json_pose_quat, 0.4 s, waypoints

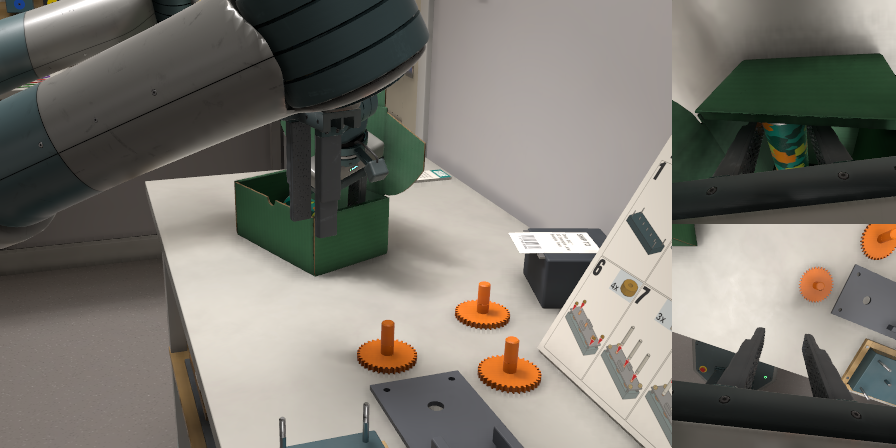R 469 -238 178, 0 0 -100, 1 -100 0, 50. L 661 33 31, 19 37 -91, -95 -15 -26, 52. Base. Camera 63 -997 501, 47 81 -36, 87 -50 1
{"right": {"position": [0.469, -0.238, 0.178], "rotation": [0.001, -1.000, -0.005, 0.000], "gripper": 0.050}, "left": {"position": [0.661, 0.033, 0.031], "rotation": [0.208, -0.758, 0.616, 0.047], "gripper": 0.052}, "base": [0.000, 0.000, 0.000]}

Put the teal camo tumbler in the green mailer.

{"left": {"position": [0.660, 0.033, 0.031], "rotation": [0.209, -0.758, 0.616, 0.048], "gripper": 0.067}}
